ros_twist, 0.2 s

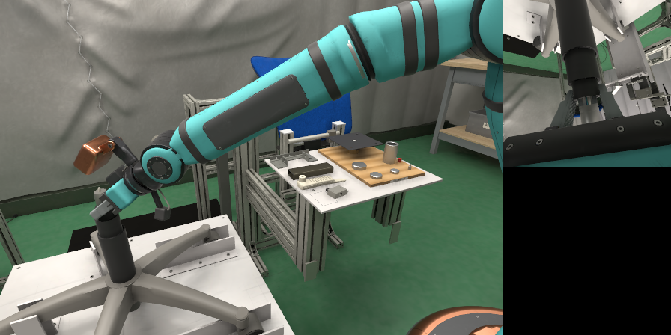R 558 790 117, 43 67 -60, -85 53 -1, 37. Base. Camera -86 669 471, 85 -30 -43, -35 -94 -3

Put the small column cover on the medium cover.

twist: {linear: {x: 0.000, y: 0.000, z: 0.000}, angular: {x: -0.01, y: 0.01, z: 0.00}}
gripper: {position: 0.027}
cmd_vel: {linear: {x: 0.000, y: 0.000}, angular: {z: 0.00}}
